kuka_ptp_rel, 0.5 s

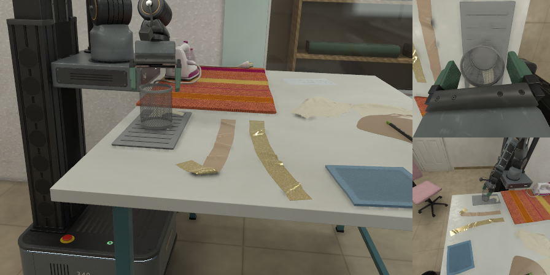R joints 54 22 126 -50 13 73, 290 -367 860, 9 -41 -91, -98 -20 -1, 94. Torso joints 458. Camera 505 -1299 1067, -9 94 -33, 99 11 3

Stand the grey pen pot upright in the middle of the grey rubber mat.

PTP_REL {A1 -0.45, A2 -12.07, A3 2.93, A4 18.84, A5 7.37, A6 -19.25}
